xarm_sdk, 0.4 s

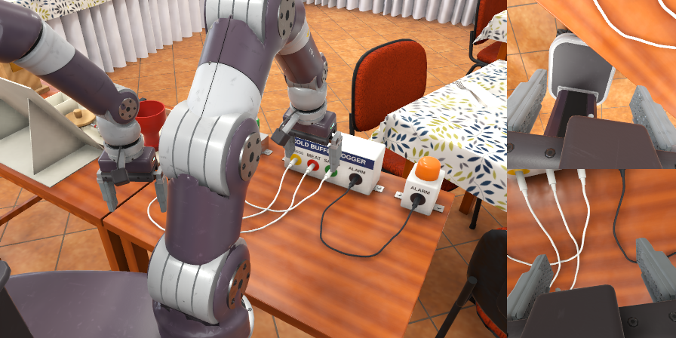R 465 -364 161, 21 -12 -97, -50 -87 0, 94. L 350 -9 124, 0 0 -100, 0 -100 0, 94. Base. Camera -280 -277 674, 81 4 -59, 4 -100 -2
right.set_servo_cartesian([464.8, -363.6, 161.3, 179.9, -14.3, -29.7])
right.set_gripper_position(850)
left.set_servo_cartesian([350.3, -9.4, 124.2, -179.9, 0.1, 0.0])
left.set_gripper_position(850)
base.move(0.0, 0.0, 0.0)

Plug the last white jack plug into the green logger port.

finish()
